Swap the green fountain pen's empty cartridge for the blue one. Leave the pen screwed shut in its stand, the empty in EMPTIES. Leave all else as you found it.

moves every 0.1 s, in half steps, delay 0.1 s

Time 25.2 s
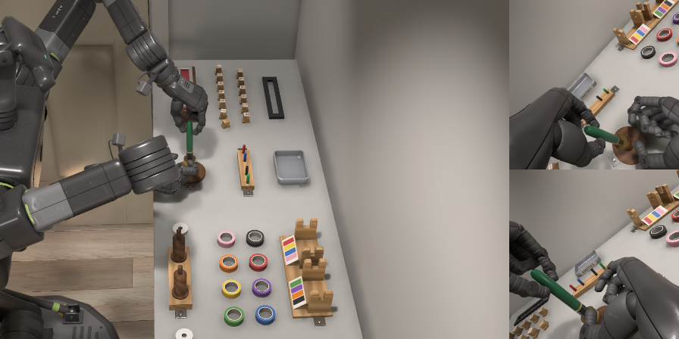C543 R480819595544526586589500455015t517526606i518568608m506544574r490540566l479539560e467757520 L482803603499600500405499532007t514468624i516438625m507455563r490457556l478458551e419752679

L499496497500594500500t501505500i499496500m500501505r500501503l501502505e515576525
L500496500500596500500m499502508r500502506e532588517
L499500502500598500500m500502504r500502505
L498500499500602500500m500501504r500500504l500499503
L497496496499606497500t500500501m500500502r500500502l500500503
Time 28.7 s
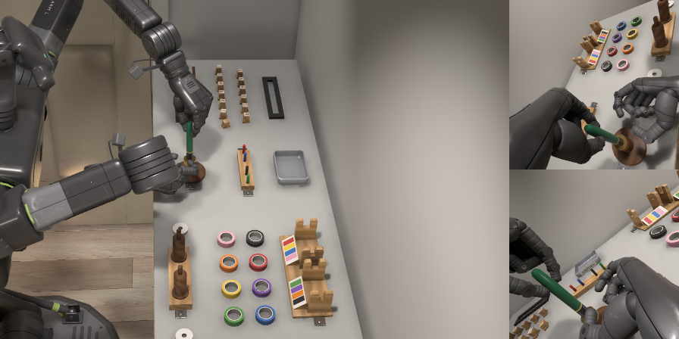C543 R480819595544526586589500455015t517526606i518568608m506544574r490540566l479539560e467757520 L482803603499600500415500553001t514465624i516440625m507456564r490459557l478459552e411735672

L498500499503418499500e523486475
L499500497503412499500e543492469
L500498496500404500500e564502462
L499498497500406500500e573508457
L499498497503436499500e555510468
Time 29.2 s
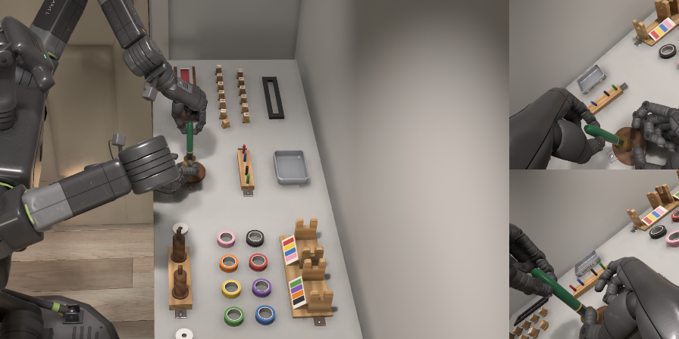C543 R480819595544526586589500454015t517526606i518568608m506544574r490540566l479539560e467757520 L482803603500600499402500478002t514465624i516440625m507455563r490458556l478458551e423734664

hold
L496498498500494500500
hold
hold
hold
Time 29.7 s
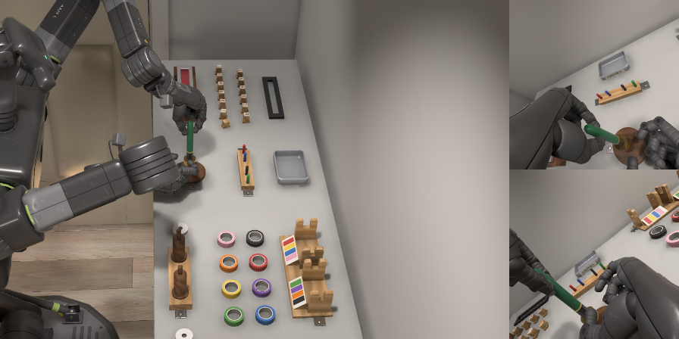C543 R480819595544526586589500455015t517526606i518568608m506544574r490540566l479539560e467757520 L482803603501600500409500460002t515465624i516440625m507455563r490458556l478458551e426735662

L500496496t504486496i502513496r500499499
L499494497500510500500t501495499i500504499r500499500
L499496497500546500500t500501500i500499500r500501500
L499496497500582500500t500501500i500499500r500501500e468554573
L497498501500596500500t500502500i500498500
L497496501500598500500t500502500i500498500
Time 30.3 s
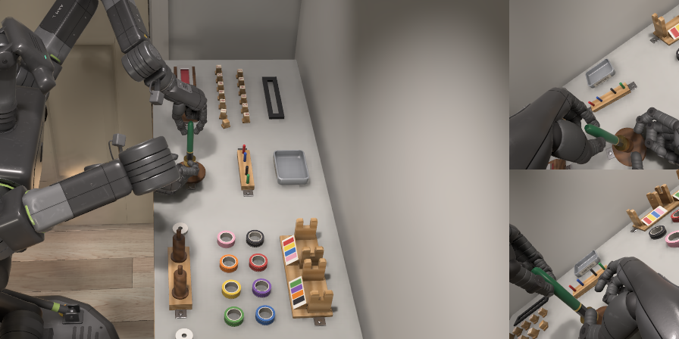C543 R480819595544526586589500455015t517526606i518568608m506544574r490540566l479539560e467757520 L483802602500600500400500498005t515467625i516438626m507455563r490458556l478458551e420744674

L498498499500594500500t500507500i500495500m500500502r500500502l500501501e477562549
L500498496500592500500m500501505r500501504l500500503
L500498496500592500500i499497500m500500506r500501503l500501504e513574528
L499498497501594498500m499500506r500501506l501503504e533588520
L497500501500596500500m499500503l501502505
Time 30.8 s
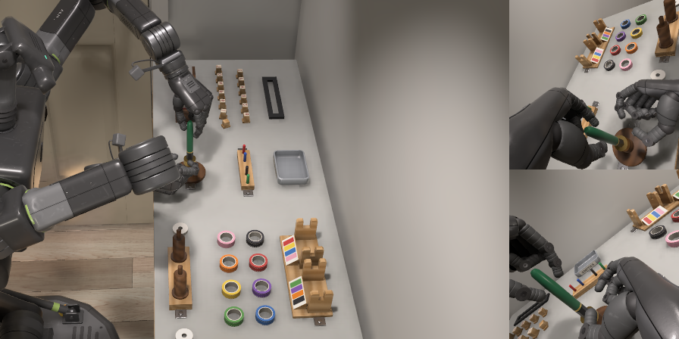C543 R480819595544526586589500454015t517526606i518568608m506544574r490540566l479539560e467757520 L483802602499600500432499573014t515473625i516433626m507456568r490459560l478459554e421762682

L497500501500602500500m500500502r500500504
L499498497498608499500m500500502r500500502
L497498496498608499500m500500502r500500502l500500502
L497498496500608500500m500500502r500500502
L497498496501606498500m500500502e571504438
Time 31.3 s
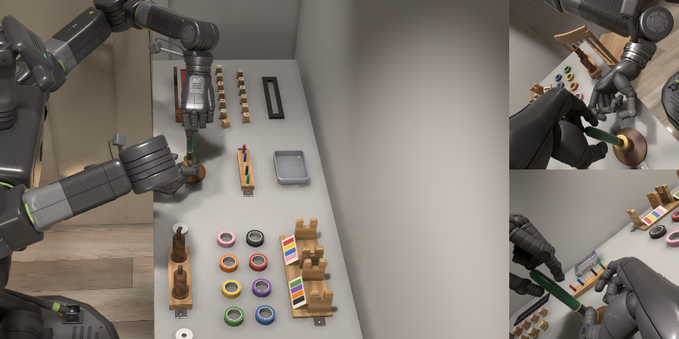C543 R480819595544526586589500454015t517526606i518568608m506544574r490540566l479539560e467757520 L482802603500600500518500598014t515474625i515433626m506456572r490460565l478461559e437770674

L499498497501606498500m500500502e565492433
L498496499501606498500e560488429
L499498497503604499500
L497498496503596499500e543480432
L497500496503588499500t501498500i500502500e520436439
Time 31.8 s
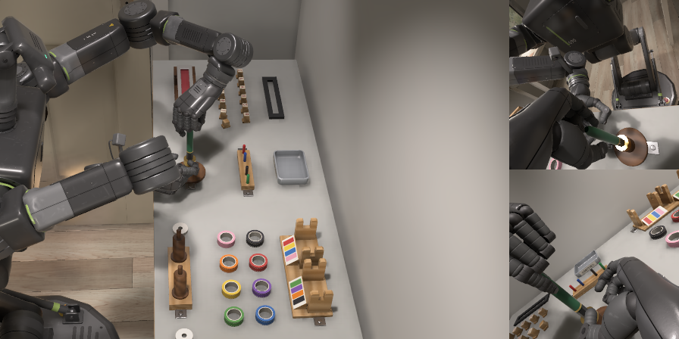C543 R480819595544526586589500454015t517526606i518568608m506544574r490540566l479539560e467757520 L483802602500600499590500543014t515474625i515433626m506456574r490460566l478461560e451768657

Re501500498 L498496499503562499500t500494500i500506500e502426453
L498494499503528499500
L498500499500508500500t500495500i500506500
Lt500495500i501506500
L500500500500502500500t500495500i501506500e499496497
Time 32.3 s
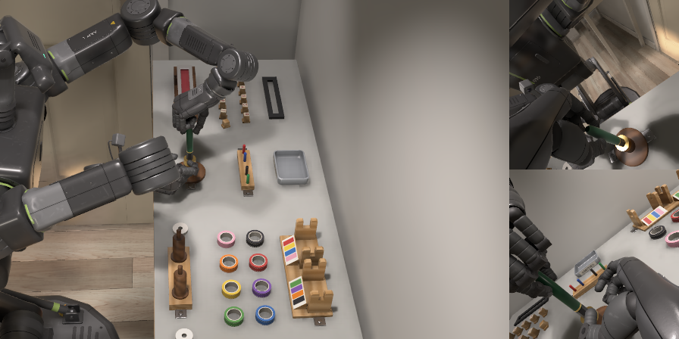C543 R480819595544526586589500455015t517526606i518568608m506544574r490540566l479539560e467757521 L482802602500600500600500507005t515468625i515439626m506456574r490460566l478461560e452759651

L498500499t500497499i500503499e499494497
L497500496501470498500t501491496i501510496m500500498r500500498l501500498e491496514
L497500496501428498500t502484494i503516493m500500497r500500497
L497500501500400500500t502481493i503518493l501500497e460500561
L497498501500394500500m500500497r500500497
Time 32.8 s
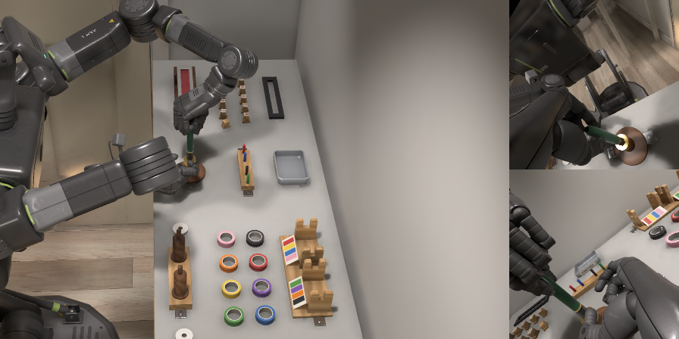C543 R480819595544526586589500455015t517526606i518568608m506544574r490540566l479539560e467757520 L483803602500600500592500538003t514467624i516442625m506456572r490460564l479461558e447758658

L498498499500392500500t504481494m500500497r500500497l501500497e438492570
L498498499498392499500m500500497
L498498499498390499500m500500497r500500497l501499498e423486565
L498498499500392500500m500500497l500500498
L499498497500392500500e424480544
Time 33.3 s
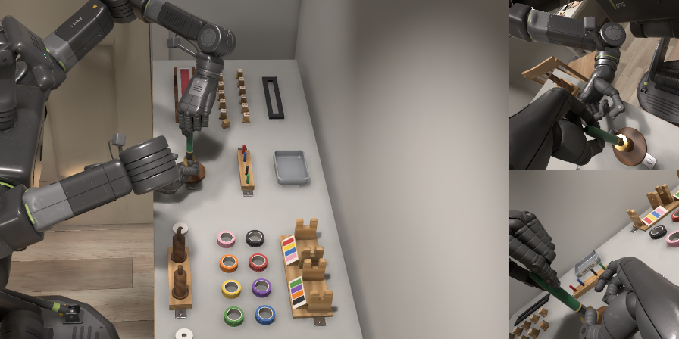C543 R480819595544526586589500455015t517526606i518568608m506544574r490540566l479539560e467757520 L483803603500600500520500598002t513466624i516442625m507456568r490460560l479460555e430755674

L497498496498392499500m500500497r500499497l500500498e424466530
L496498498499396497500
L496498498501404498500
L497498496500410500500t505482493m500499498r500499499l500499499e453424473
L497498496500418500500e464420459
